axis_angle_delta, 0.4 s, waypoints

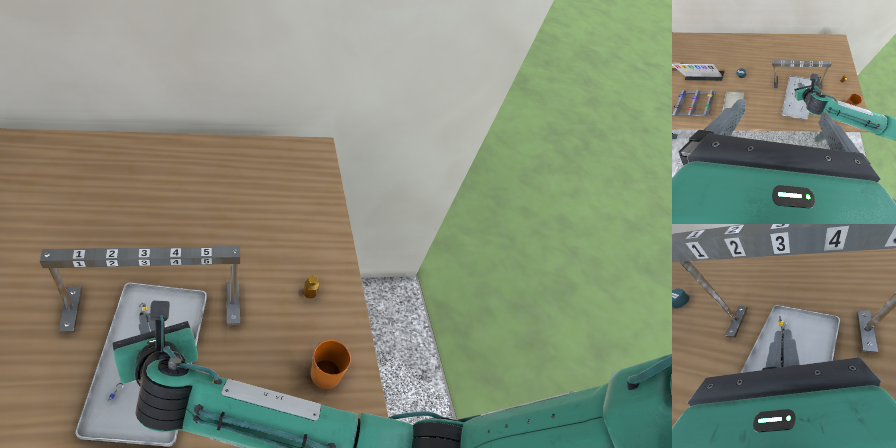R 699 -217 74, 69 -49 -54, -58 -81 0, 1. L 566 88 458, 49 -60 -63, -83 -54 -14, 110. Camera 327 65 902, 21 -61 -77, -85 -50 16

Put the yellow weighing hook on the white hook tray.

right position: -1.4 -0.7 -2.1; rotation: 0.59 0.79 -0.18 16.3; gripper: 0.0
left position: 0.0 0.0 0.0; rotation: 0.65 -0.75 0.11 0.1
